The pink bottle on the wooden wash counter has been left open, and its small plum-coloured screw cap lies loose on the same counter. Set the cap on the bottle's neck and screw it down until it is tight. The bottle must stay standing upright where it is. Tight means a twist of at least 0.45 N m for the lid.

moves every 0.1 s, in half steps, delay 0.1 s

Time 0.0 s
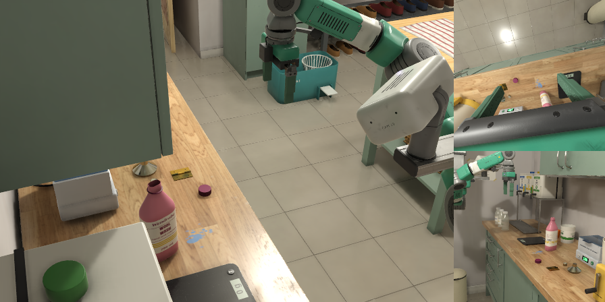C535 R525659540500600500536500407110e602640533

hold
B505500500
B516500500
B532500500
B547499500
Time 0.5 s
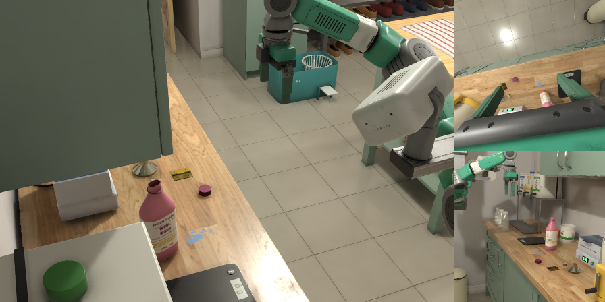C535 R524659539500600500536500407110e600640532

B556499499
B560500499
B558500500
B551499500
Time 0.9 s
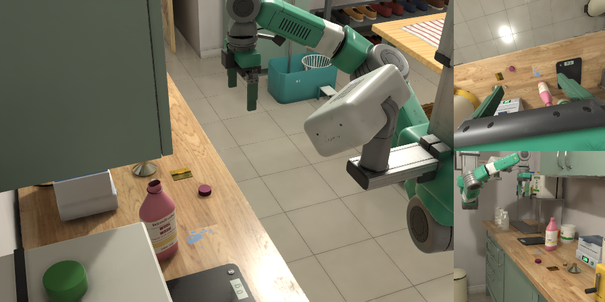C535 R501659530500600500536500407110e580640525

B538499500
B522500500
hold
hold
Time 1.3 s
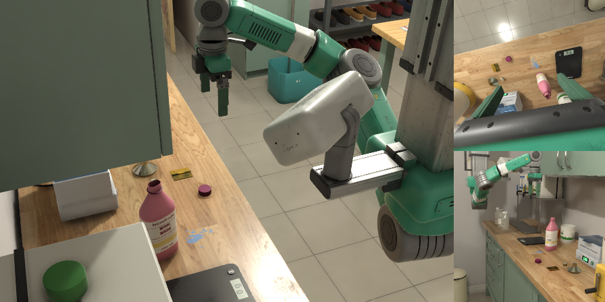C535 R487659525500600500536500407110e564640519

hold
hold
hold
hold
R498524511500478500460
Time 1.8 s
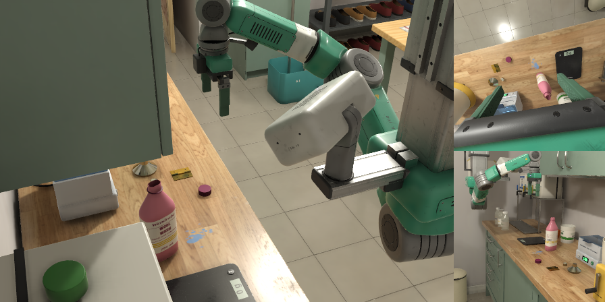C535 R488659526500600500536500407110e565640519

R493550526500456500460
R487580540500440500460e500552524
R484596547500432500479e502554524
R485608552500430500500e505544521
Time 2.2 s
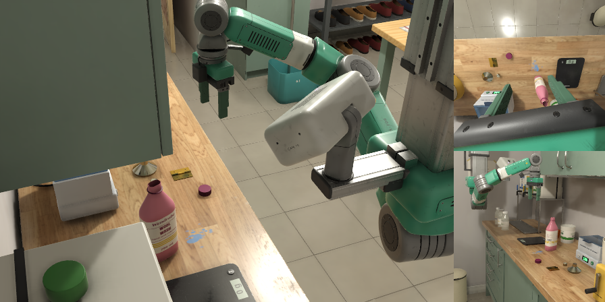C535 R487668530500600500558500419069e564646522

R484608553500430500500e505546518
R484608553501430501500e499554518
R484610553501430501500e495562517
R485610552501430501500e492562514
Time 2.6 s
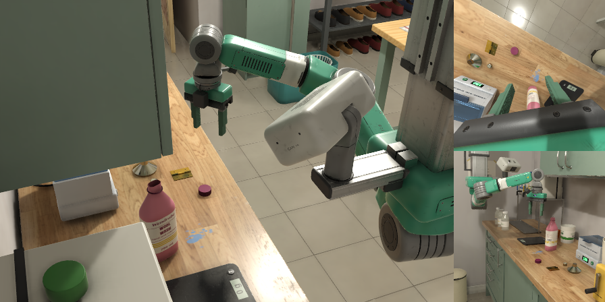C535 R483690541501600500590499456064e564656526

R485612552500430500500e492560509
R485612549500430500500
R484610547501430501500
R486598542501430501500
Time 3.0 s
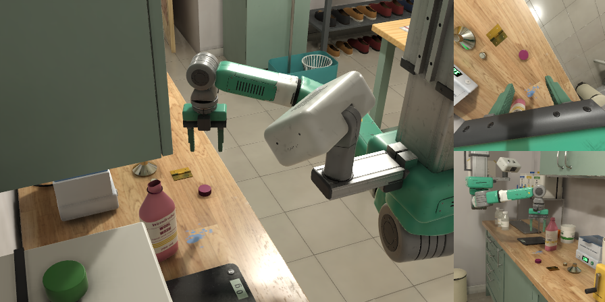C535 R480712551501600499600499503064e562669528

R489584536501432501500
R493562526501440501500e490526499
R494542516501454501500
R498520509501474501500
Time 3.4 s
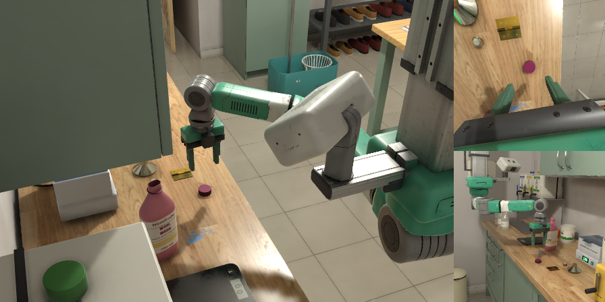C535 R478729558501600500588500548064e559678528

hold
R500500503500498500500
hold
hold
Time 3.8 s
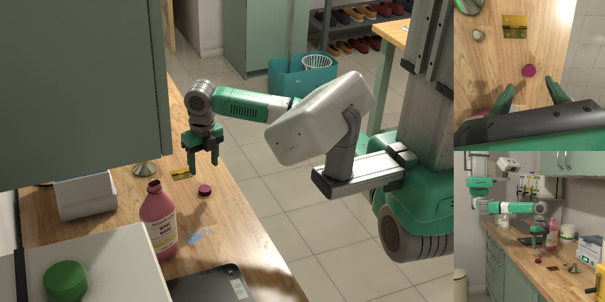C535 R478732559500600500581500558064e558679528

hold
R500524500
R500552500
R503574500
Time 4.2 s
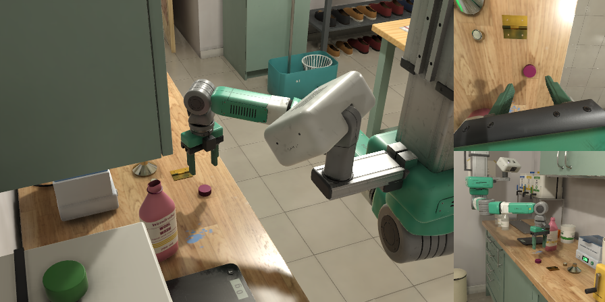C535 R478733559500600500581500558064e558680528

R503576500
R503566500e503530500
R501552499e504522498
R500534500e504514498
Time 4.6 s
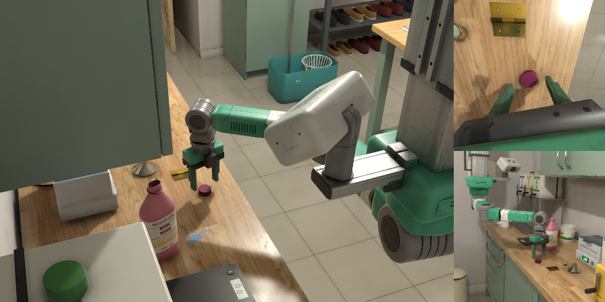C535 R478748559500600500581500558064e558688528

R500520500e504512498
R499508501e501504499
Re501500499
R500502500
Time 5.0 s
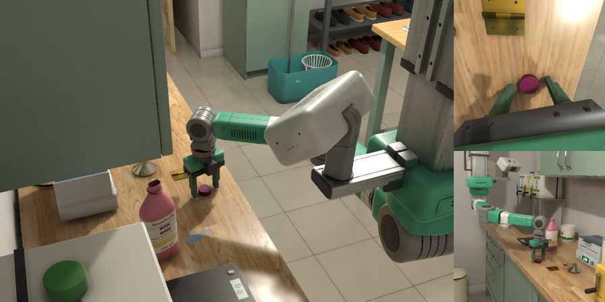C535 R478753559500600500581500558064e559690528

hold
hold
hold
R500498500500500500460
R500498500500500500460
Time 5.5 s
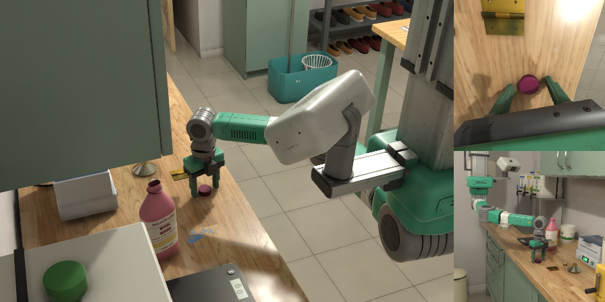C535 R478753559500600500581500558064e559690528

R500500500500500500460
R500500500500500500460
R499496499500500503500
R498478493502494504500
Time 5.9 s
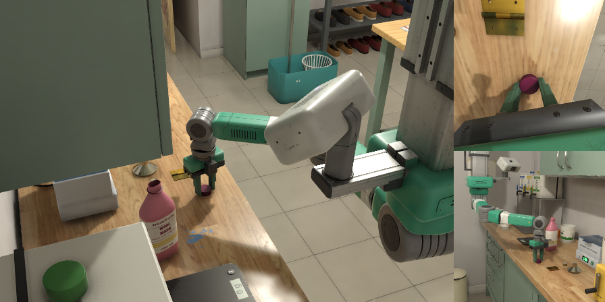C535 R478753559500600500581500558036e559690528

R498452487503486508500
R495424476505482510500e530466512
R494404468503480511500e530452512
R493396458503478511500
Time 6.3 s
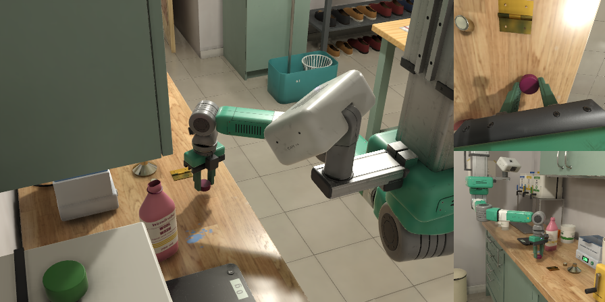C535 R478744557495600502577502564036e563686529

R492400449502478513500
R490404440502478513500
R492410432502478513500e523460502
R491414424502478513500
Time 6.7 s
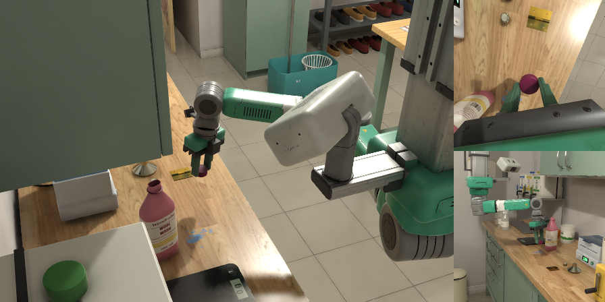C535 R476724547486599504566507575036e569678531

R490422417502480513500
R488428410499478513500
R486436406499478513500e501480499
R488442401499478513500e497478497
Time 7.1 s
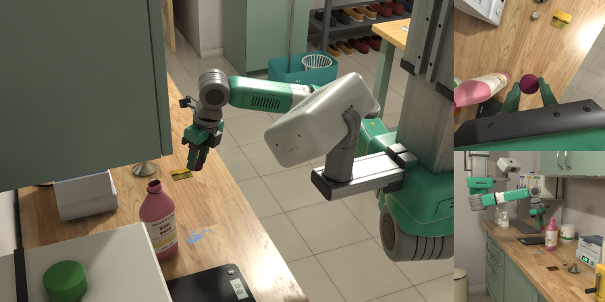C535 R474708531477597503553510584036e572672531

R487448399499478513500e497482497
R489456408498478514500e491494498
R490462420496478513500e491496498
R492472441496482510500
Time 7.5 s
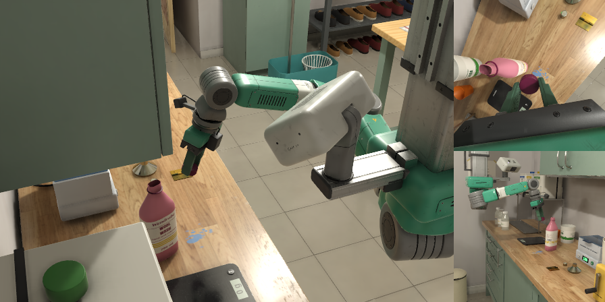C535 R472697511468595499539514591036e571668530

R494482459498486509500
R496490480
R498496493499496501500
hold
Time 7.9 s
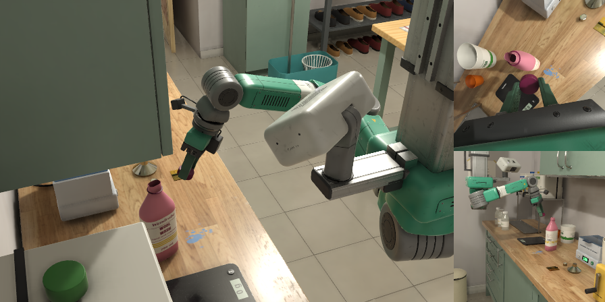C535 R471693502463593494529518594036e570668530

R500500500
hold
R481504496504492501500
R449510488510478501500
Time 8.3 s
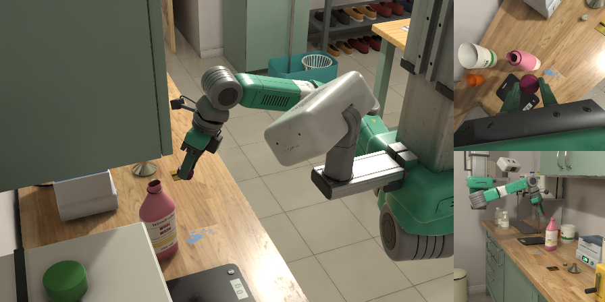C535 R471693502463593493528518594036e570668530

R426512483514470502500e434500483
R429512486514470502500e438498481
R446510491511476502500e453496484
R460508493e466498487
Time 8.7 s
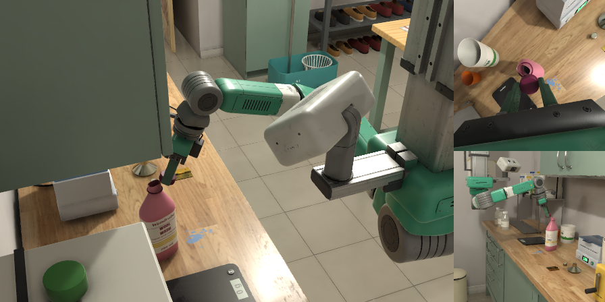C535 R459695500463593494511511599036e559668527

R472504495
R481502496500500497500
R490502499500500494500
R496502499501500490500
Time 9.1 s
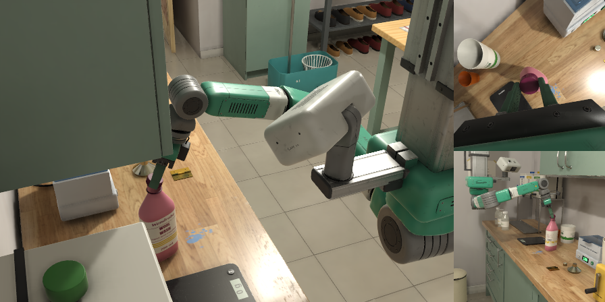C535 R452696499464593494505508600036e553668525

R499506499504500484500
R500506500506500476500
R500506500506500467500
R503506500506502464500
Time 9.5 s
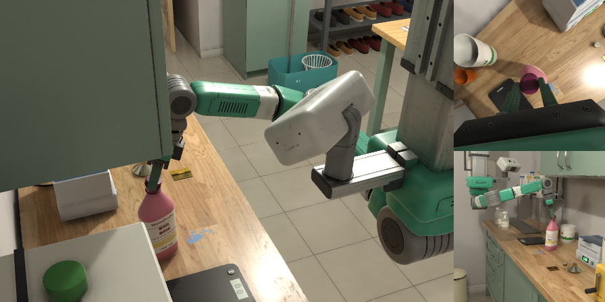C535 R452697498474597496506506600036e547665522

R503506500506500467500e449472461
R506508500506500473500
R504508501504500484500
R504510501501500493500
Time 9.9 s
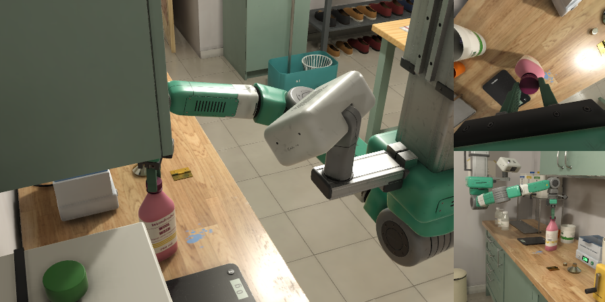C535 R452698498496600500507501600036e537661514

hold
hold
R503512500500544497500
R503512500500588497500e499500499
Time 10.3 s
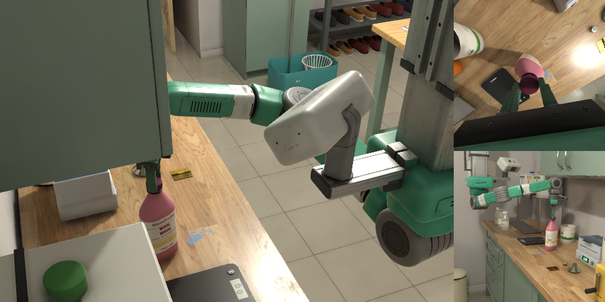C535 R453698498499600500507500600036e536660514

R503514500500610497500e503496500
R504516501500612500500e506494503
R504516501499614499500e504496501
R504518501499616499500e504496501
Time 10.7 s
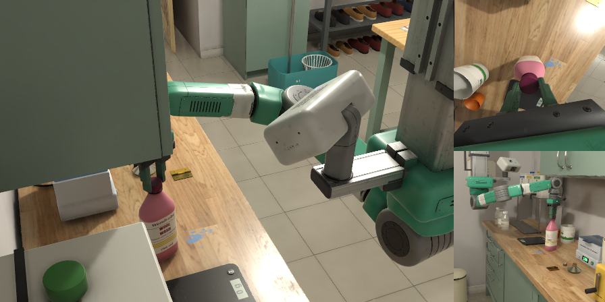C535 R452698498499600501566500575036e536659513

R504518501499614499500e504496501
R504518501500612500500e504494501
R504518501500612500500e504496501
R504518501499614499500e504496501
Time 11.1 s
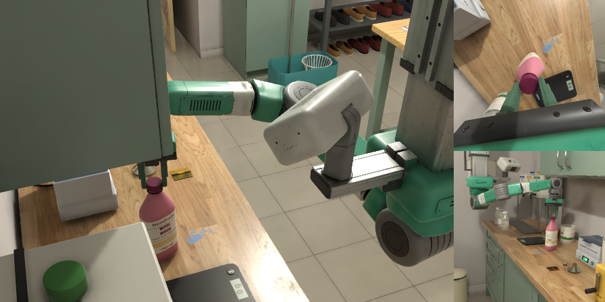C535 R452699498499600501600501506036e537656513

R504518501499614499500e504496501
R504518501500614500500e504494501
R504518501500612500500e507494501
R504518501499612501500e507490501
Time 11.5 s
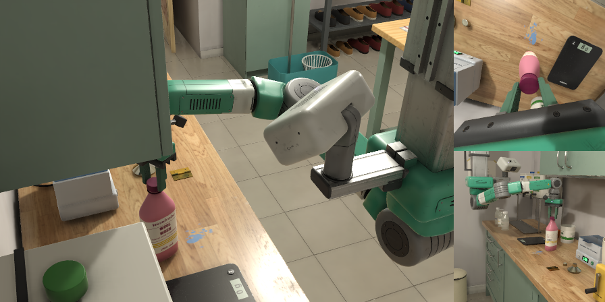C535 R452699498500600501576501434036e537654512

R504518501499612501500e504492501
R504518501500614500500e506490500
R504518501500614500500e504490498
R504518501500614500500e503488497
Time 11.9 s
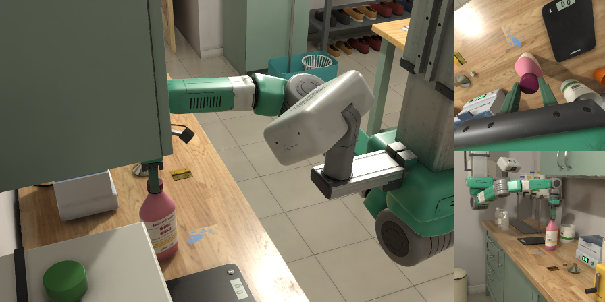C535 R452699498500600500518500402036e538651511

R504518501500614500500e503502503
R504518501500612500500e502510507
R504518501500612500500e503506506
R504518501500606500500e504496501
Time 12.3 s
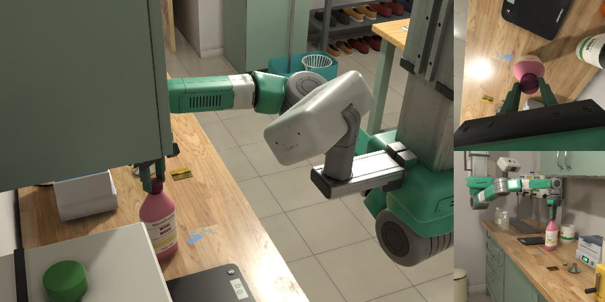C535 R452699498500600500436500423036e538650511

R504516501500572500500
hold
hold
hold
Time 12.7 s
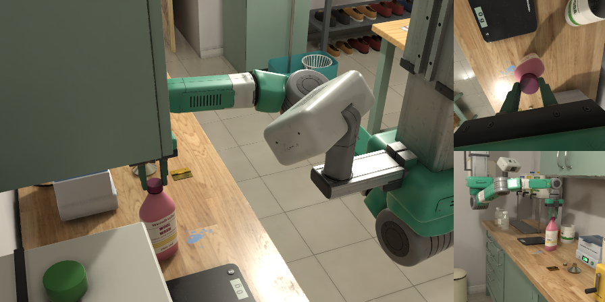C535 R452699499500600500407500464036e538648510

R503502500
hold
hold
R500502500
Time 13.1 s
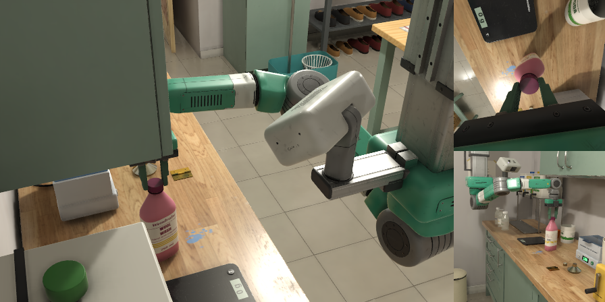C535 R453699499500600500407500464036e538648510

R500500500
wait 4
R500500500500500500540
R500500500500500500540
R500500500500500500540
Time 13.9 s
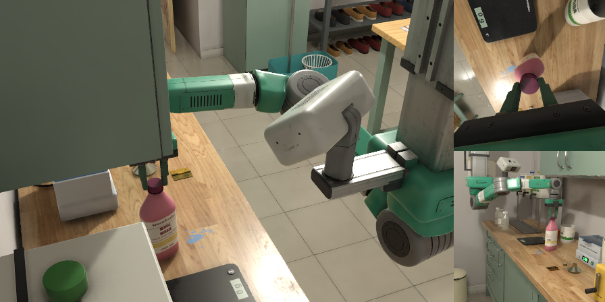C535 R453699499500600500407500464037e538648510

R500500500500500500540
R500500500500500500532
hold
hold
